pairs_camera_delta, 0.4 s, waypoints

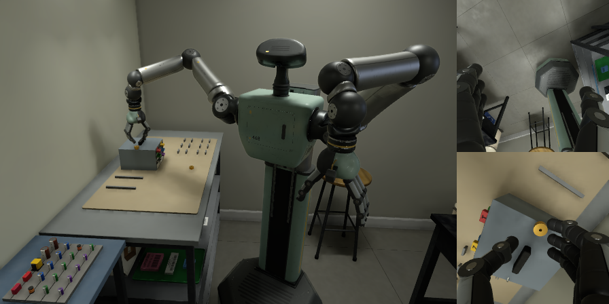R -459 -71 1524, -1 92 38, -86 19 -47, 39, tips 0 -29 145, 23 27 146, 0 28 147, -23 27 146. L 247 127 718, -1 92 39, -83 -22 50, 126, tips 0 76 145, 23 -74 147, 0 -74 147, -23 -74 147. Base. Camera 718, 2 -92 -39

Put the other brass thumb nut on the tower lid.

R: position x=+9 y=-7 z=+1 rotation rx=-0.2 ry=-0.2 rz=+0.6 grip=+1 thumb thumb_x=+0 thumb_y=-1 thumb_z=+0 index index_x=+0 index_y=+0 index_z=+0 middle middle_x=+0 middle_y=+0 middle_z=+0 ring ring_x=+0 ring_y=+0 ring_z=+0 | L: position x=+10 y=-3 z=+3 rotation rx=-0.2 ry=-0.3 rz=+0.5 | base forward=-76 left=+50 turn_left=-0.1
